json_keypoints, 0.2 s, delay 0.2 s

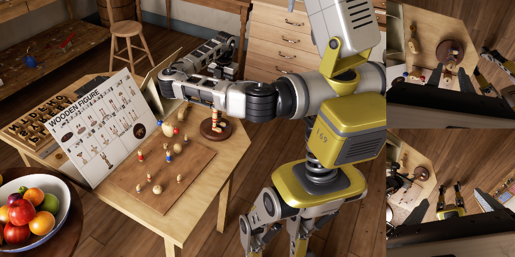R 392 -94 546, 0 0 -100, 0 -100 0, 110. L 440 179 220, 1 0 -100, -73 -68 0, 37. Base. Camera -551 577 983, 70 -20 -68, -27 -96 0
{"right": {"points": [392.3, -94.0, 665.8, 392.3, -29.0, 545.8, 392.2, -159.0, 545.7]}, "left": {"points": [439.5, 178.8, 339.5, 419.2, 159.1, 219.4, 461.1, 198.2, 219.6]}, "base": [0.0, 0.0, 0.000]}

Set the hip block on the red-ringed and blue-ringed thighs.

{"right": {"points": [392.4, -93.9, 665.7, 392.4, -28.9, 545.7, 392.3, -158.9, 545.7]}, "left": {"points": [487.0, 225.4, 344.3, 464.9, 200.5, 224.3, 508.7, 250.3, 224.2]}, "base": [-0.2, 0.0, 0.000]}
